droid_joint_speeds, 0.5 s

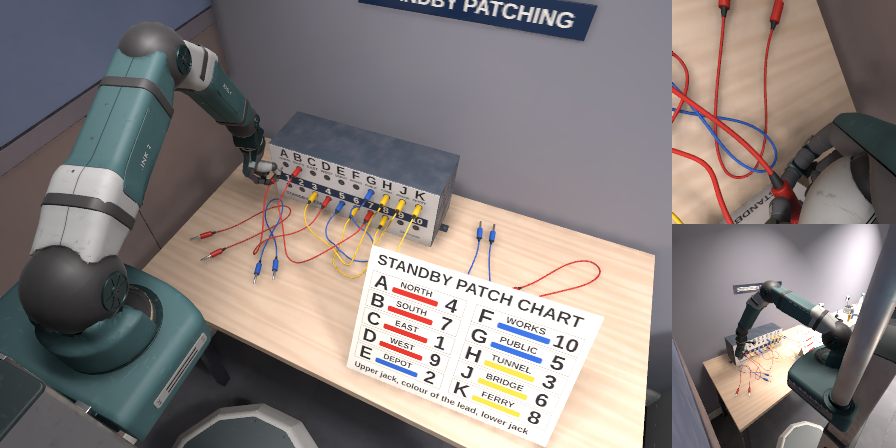R joints -14 63 84 18 -91, 641 112 131, 35 -53 -77, -5 81 -58, 2, tips 17 35 106, 19 57 107, 6 46 62. Torso joints 792. Base. Camera -69 -433 963, 58 30 -76, 42 -91 -5

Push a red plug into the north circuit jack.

[0.01, 0.06, -0.16, 0.14, 0.03, 1.00, -0.003, -0.023, 0.018, -0.005, 0.018, 0.016, 0.000, 0.000, 0.000, 0.000, 0.000, 0.000, 0.000]
